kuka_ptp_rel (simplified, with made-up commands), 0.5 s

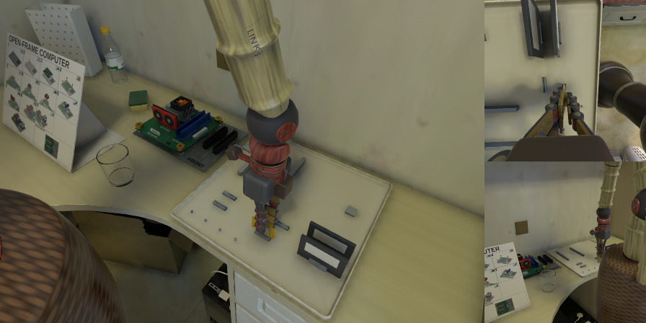R joints 44 23 45 93 0 19 65, 379 -339 835, -1 1 -100, -95 33 1, 4. Torso joints 313. Base. Camera -2 -407 1379, 70 21 -68, 29 -96 0

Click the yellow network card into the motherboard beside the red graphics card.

PTP_REL {A1 -9.23, A2 -4.56, A3 -0.89, A4 3.39, A5 0.10, A6 2.11, A7 9.14}
GRIP(0.0)
